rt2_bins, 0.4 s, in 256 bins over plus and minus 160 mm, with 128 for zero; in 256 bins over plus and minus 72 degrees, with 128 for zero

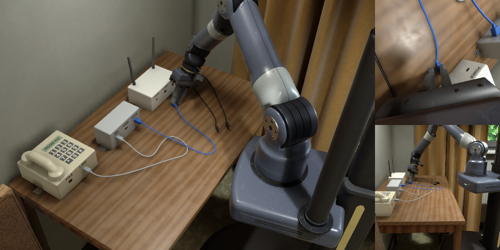R 475 -286 801, 26 36 -90, 54 72 44, 16. Camera 64 867 1842, 22 -69 -69, -95 -32 2

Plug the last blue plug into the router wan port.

0 132 135 127 127 128 128 218
